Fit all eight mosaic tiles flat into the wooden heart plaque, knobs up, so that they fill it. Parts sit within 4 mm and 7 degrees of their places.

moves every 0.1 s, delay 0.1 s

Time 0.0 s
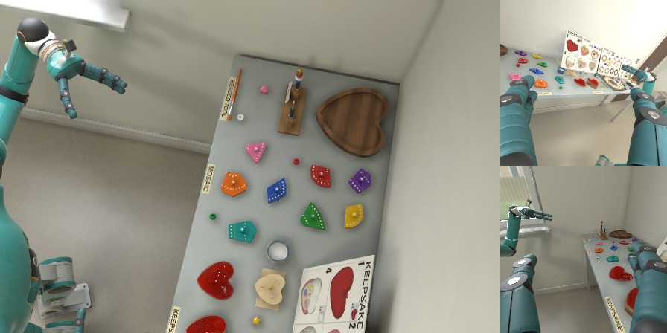C569 R432836284533506594594501467126t500425646i512574647m488574647e383889191 L412832417571511430438461431126t500575645i512426647m488426647e336891449

hold
R500498500 L500497500
R499491500e498491499 L499491500e493489502
R499483500500500499500e496482498 L498484500500500499500e489480501
R499478500e496477498 L498478499e490474501
R499473499e498473498 L499473500e492470503
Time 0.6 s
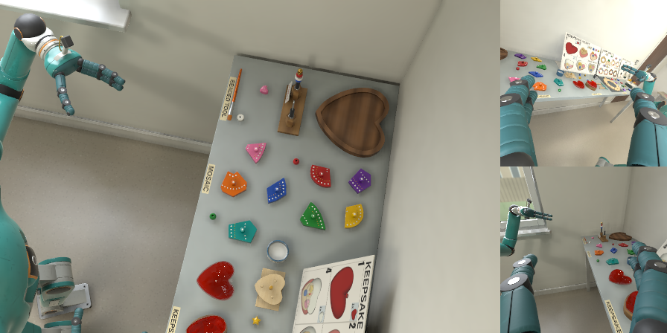C569 R432830284533506594594500467126t500425646i512574647m488574647e383884191 L411827417571511430438462431126t500575645i512426647m488426647e334886450

R499470499500500499500e499470497 L499470500500500499500e493468503
R499474500e497474498 L499474500e494472501
R499479500e495478500 L499479500e495476499
R499478500e495477500 L499478500e494476499
R499479500e494477500 L499478500e494476498
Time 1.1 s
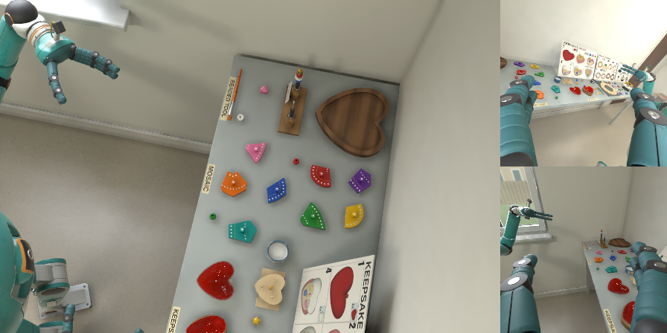C569 R431815284533506594594499467126t500425646i512574647m488574647e381869190 L410812417571510430437463432126t500575645i512426647m488426647e330870451

R499478500500500500500e494477500 L499478500e494475498
R499479500e493476500 L500479500e493475498
R501482500e493477500 L501482500e492476498
R502486500e492480501 L502487501e492478497
R503492500500500502500e491484502 L503493501500499501500e491482496
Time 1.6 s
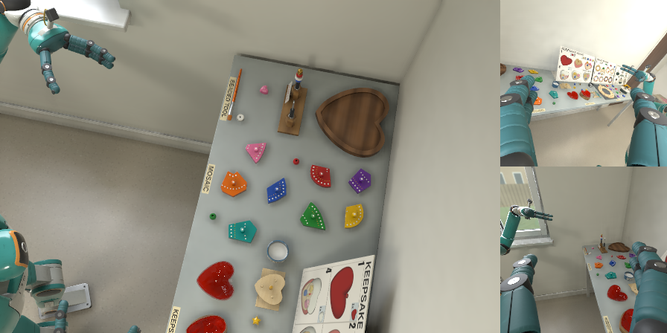C569 R431804284533505594594499467126t500425646i512574647m488574647e379856190 L410800416571510430437463432126t500575645i512426647m488426647e327856450

R504500501 L504500501500499502500e494491497
R504504501499501502500 L504505501500500502500e498497500
R502503500
R499497499500500499500
hold
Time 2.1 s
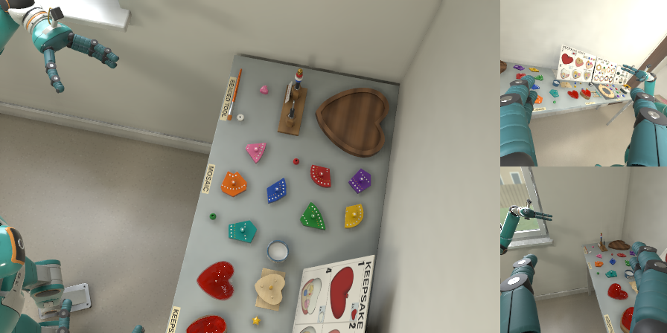C569 R433804284533507594594502467126t500425646i512574647m488574647e376852190 L412801417570511430438461432126t500575645i512426647m488426647e324852449

hold
hold
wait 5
B502502496
B505506487
B510511476
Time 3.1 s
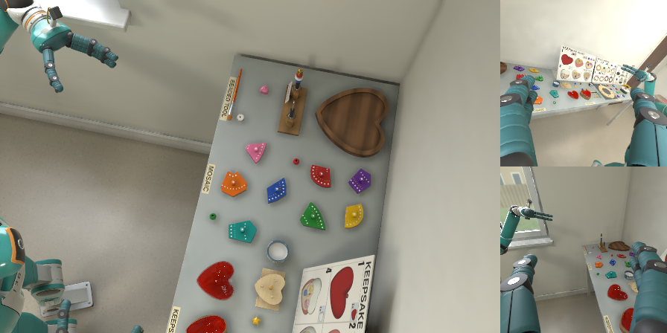C569 R432804284533506594594501466126t500425646i512574647m488574647e376852191 L412800417570511430438461432126t500575645i512426647m488426647e325852449

B515515465
B520519456
B523523447
B527526440
B530529433
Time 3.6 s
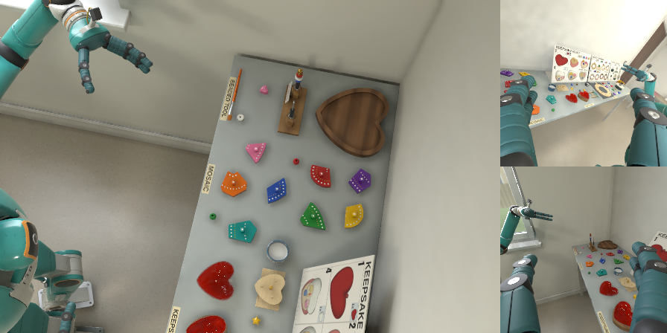C569 R434804280547506588588501453126t500425646i512574647m488574647e365852196 L433800414560511420429461441126t500575645i512426647m488426647e352852459

B532531428
B534532424
B535532422
B534532423
B534532424
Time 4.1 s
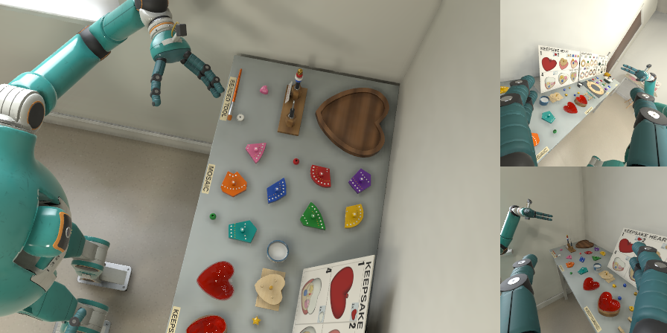C569 R436804274567506574574501433126t500425646i512574647m488574647e346852211 L468800404538511408416461461126t500575645i512426647m488426647e406852467

B533531426
B530529431
B528527437
B525524445
B521520452
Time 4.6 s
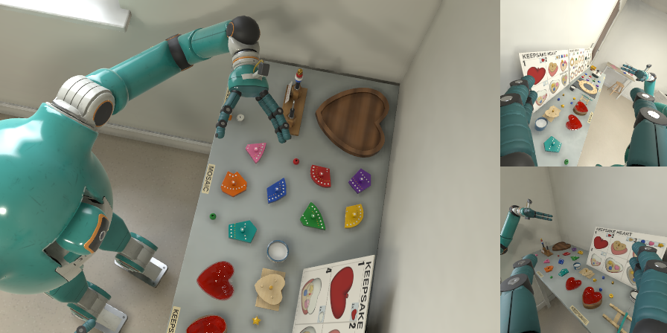C569 R436804265586506550550501414126t500425646i512574647m488574647e332852230 L506801379508511401409461488126t500575645i512426647m488426647e460852460

B516516461
B512513471
B508509481
hold
hold
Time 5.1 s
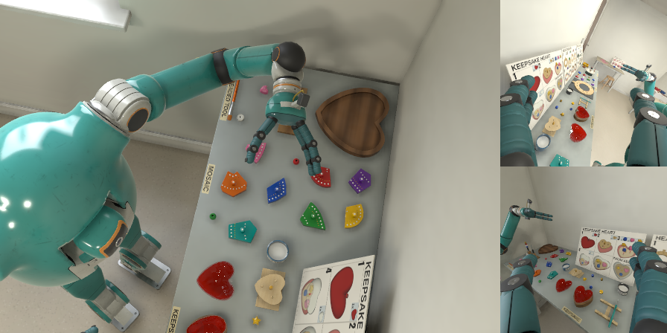C569 R435804261592506538538501408126t500425646i512574647m488574647e327852240 L520801365495511401408461501126t500575645i512426647m488426647e486852451

hold
hold
hold
hold
hold
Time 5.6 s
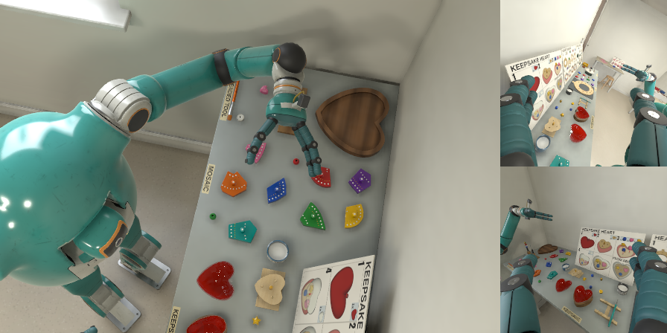C569 R435804261592506538538501407126t500425646i512574647m488574647e327852240 L520800365495511401408461500126t500575645i512426647m488426647e486852451

hold
hold
L502500500
L503500499500498499500
L505500497499497498500
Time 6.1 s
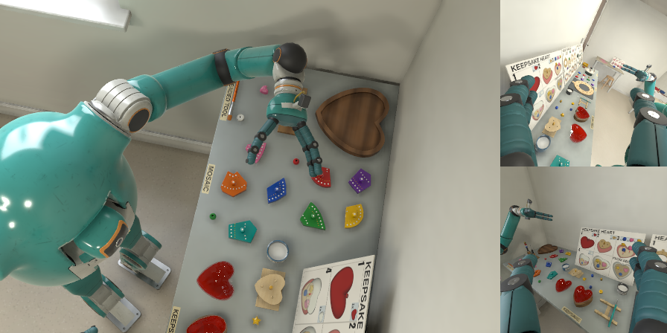C569 R435804261592506538538501407126t500425646i512574647m488574647e327852241 L520800364495511401408461500126t500575645i512426647m488426647e486852451

L507499496499496497500
L511499496498494496500e499499502
L513499496498493494500e498499503
L515499495498492493500e499500502
L517498495498490492500e499500501
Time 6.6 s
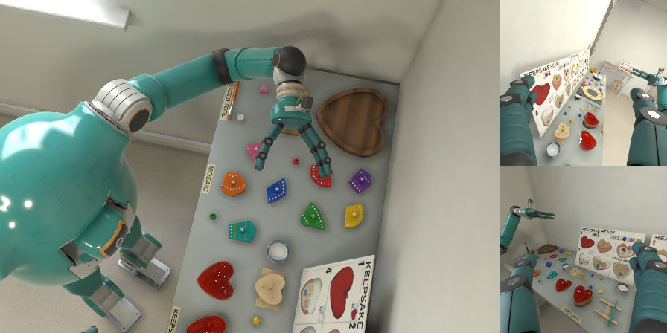C569 R435804261592506538538501407126t500425646i512574647m488574647e327852240 L525800363505509401406468493126t500575645i512426647m488426647e485852451

L519499495499490490500e499500501
L520497496499489488500e499499501
L522498497499488487500e499500501
L522497498500488485500
L522496499501488484500
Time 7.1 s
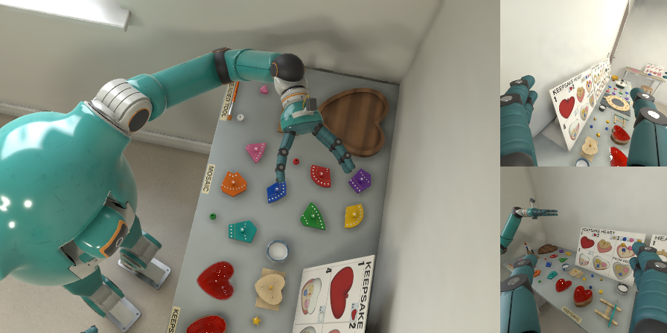C569 R435804261592506538538501407126t500425646i512574647m488574647e327852241 L537799360526504403404488474126t500575645i512426647m488426647e485851452

L523494500502487483500
L523494501503487481500
L522493502504487480500
L522491503505486479500
L521488504506486477500
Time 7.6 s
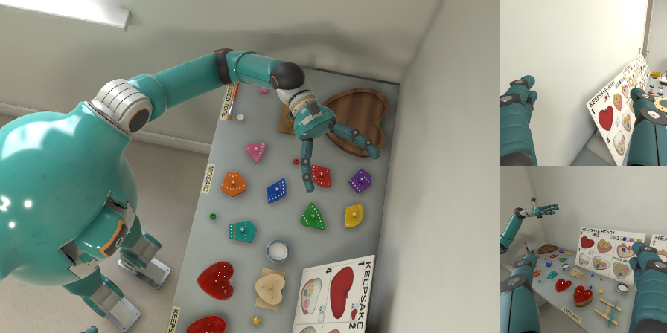C569 R435804261592506538538501407126t500425646i512574647m488574647e327852241 L550796361548496412415522453126t500575645i512426647m488426647e486851451

L519486504506486476500
L516485504507485474500
L513483504508485473500
L510480503509485472500
L506479503510486471500e504498496
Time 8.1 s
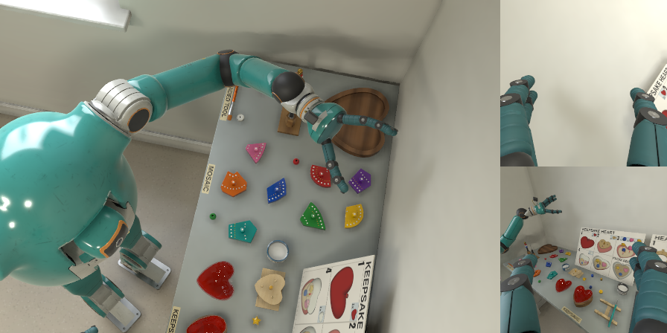C569 R435804261592506538538501407126t500425646i512574647m488574647e327852240 L560787364564480426451563440126t500575645i512426647m488426647e488850449

L502478501511486470500e503496498
L498477499511485469500e504497497
L494477497512485467500e504499495
L490480494513486467500e504500495
L485479492514486466500e504498495
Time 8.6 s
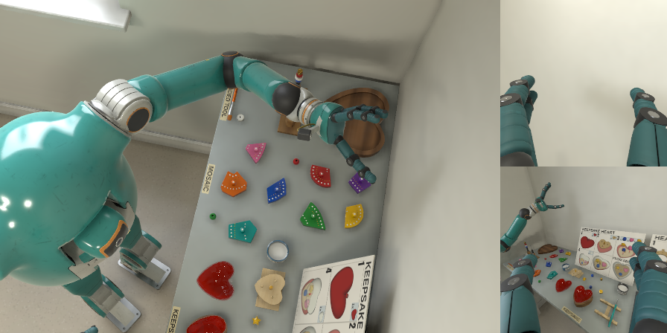C569 R435804261592506538538501407126t500425646i512574647m488574647e327852241 L560774364565457437512587453126t500575645i512426647m488426647e491849447

L481483488515486465500e504498496
L477485485515487465500e504498496
L475490482516487465500e505498495
L473493480517486464500e505497496
L473499477517487464500e504497496
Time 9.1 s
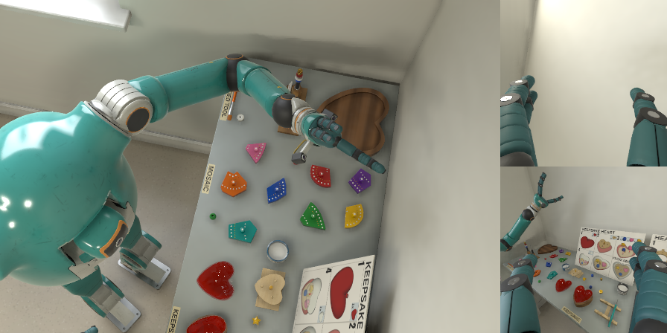C569 R435804261592506538538501407126t500425646i512574647m488574647e327852241 L549765356545439435574566489126t500575645i512426647m488426647e493847445

L472502475518487463500
L473509473519487463500
L475515472519488464500
L478519472519488464500
L480524472519488464500e504497496
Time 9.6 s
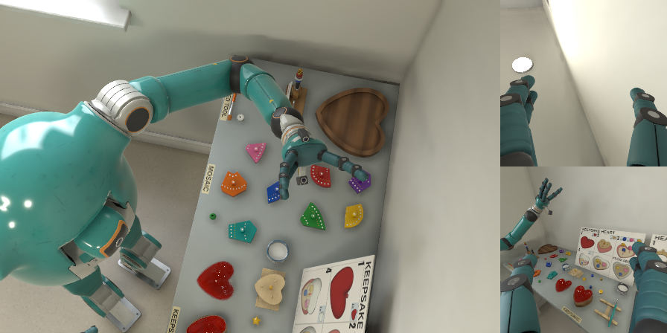C569 R435804261592506538538501407126t500425646i512574647m488574647e327852241 L533768341520442421597500524126t500575645i512426647m488426647e496845442

L483529472520489464500e504498495
L487534473521490465500e504497495
L491538474522490466500e504495496
L495543475523491466500e505494496
L499545478524492466500e505494495
